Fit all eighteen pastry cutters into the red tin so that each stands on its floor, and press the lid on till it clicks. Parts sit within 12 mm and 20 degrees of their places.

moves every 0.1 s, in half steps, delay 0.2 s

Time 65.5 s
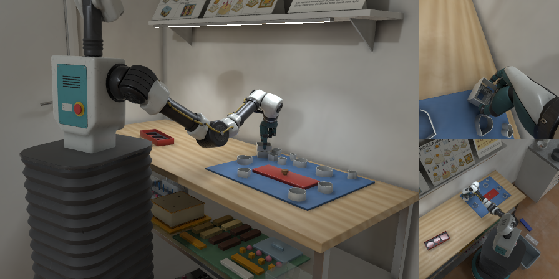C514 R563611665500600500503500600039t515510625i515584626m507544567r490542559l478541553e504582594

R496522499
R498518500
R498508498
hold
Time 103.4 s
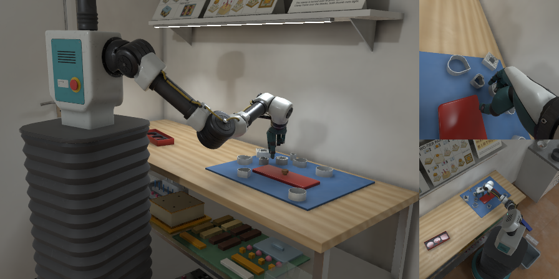C514 R561608621501600500488500599035t515512625i515582626m506544574r491541566l479539560e507565544

R413498424499414504500
R413498424499412504500
R422504432500422502500
R438516445500438502500
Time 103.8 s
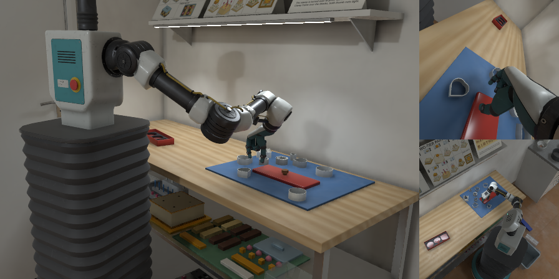C514 R543608606501600500432501573036t515512625i515582626m506544574r491541566l479539560e509556531

R459518465499460504500
R480510486500482502500
hold
R498498500
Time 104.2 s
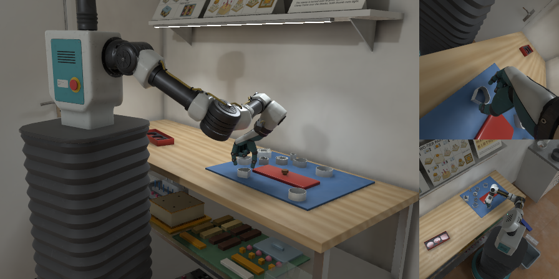C514 R534611598501600500413500549036t515512625i515582626m506544574r491541566l479539560e508555527

R498498500500500502500
hold
R498496502
R498498502
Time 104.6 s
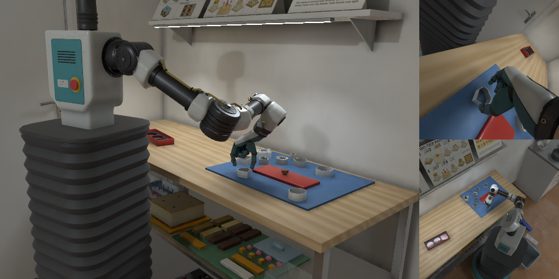C514 R534611597500600500413500549036t515512625i515582626m506544574r491541566l479539560e508555527

R498506500
R498516500
R498524500
R498526500t500505500i500495500
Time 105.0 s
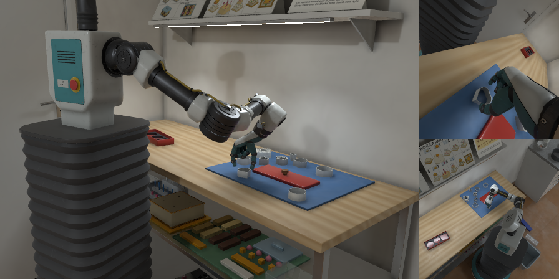C514 R534613597500600500413500549036t515512625i515582626m506544574r491541566l479539560e508556528

R498516500
Ri500495500
Rt500504500i500495500
Rt500501500i500498500
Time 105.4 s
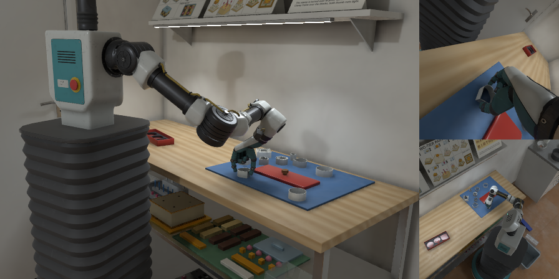C514 R534617597500600500413500549029t515516625i515577626m506544574r491541566l479539560e506559529

Rt500506499i501493499m500500498r500500499l500501498
R498494502m500500497r500500497l501500497
R498484502t500507499i500493499m500500497
R498472502i500494499m500500497r499500497l501500497
R498460500m500500497r499500497
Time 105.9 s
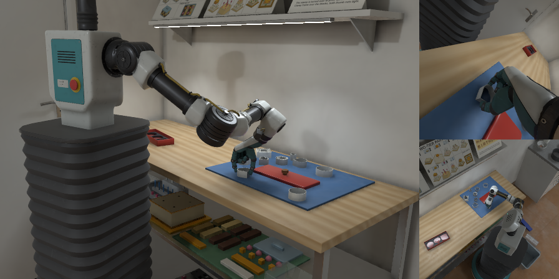C514 R534616597500600500413500549027t515518624i515575625m506544572r491541564l479539558e506559529

R500454502500502500500m500500497
R511456518500518500500m500500497r500501498l500501498
R522464540500538500500
R538478565500562500500
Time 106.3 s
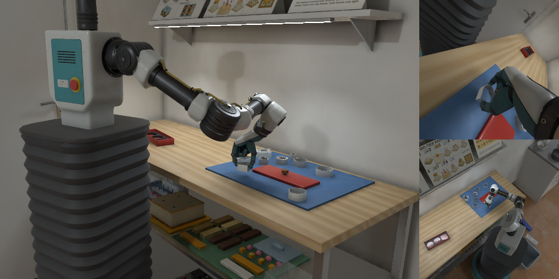C514 R535609598500600500414500550026t515518624i515574625m507544568r490540561l479539555e510552527

R549490583500580500500
R553498592500588500500
R555498595500590498500
R555498595500592498500
